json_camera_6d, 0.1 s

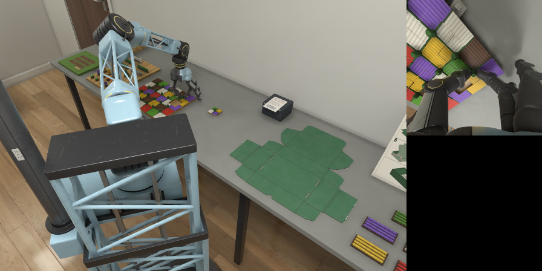R -117 -231 1709, 2 75 66, 100 -4 1, 12, tips 0 -20 175, 30 96 176, 0 15 178, -30 95 176. Base. Camera 999, -2 -75 -66
{"arm": {"position": [-0.117, -0.231, 1.709], "rotation": [-0.028, -0.659, 0.752, 0.999, -0.035, 0.006], "gripper": 0.012, "thumb": [0.000, -0.020, 0.175], "index": [0.030, 0.096, 0.176], "middle": [0.000, 0.015, 0.178], "ring": [-0.030, 0.095, 0.176]}, "base": [0.000, 0.000, 0.000]}

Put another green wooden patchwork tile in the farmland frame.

{"arm": {"position": [-0.117, -0.233, 1.707], "rotation": [-0.028, -0.659, 0.752, 0.999, -0.036, 0.006], "gripper": 0.013, "thumb": [0.000, -0.020, 0.175], "index": [0.030, 0.096, 0.176], "middle": [0.000, 0.016, 0.178], "ring": [-0.030, 0.096, 0.176]}, "base": [0.000, 0.000, 0.000]}
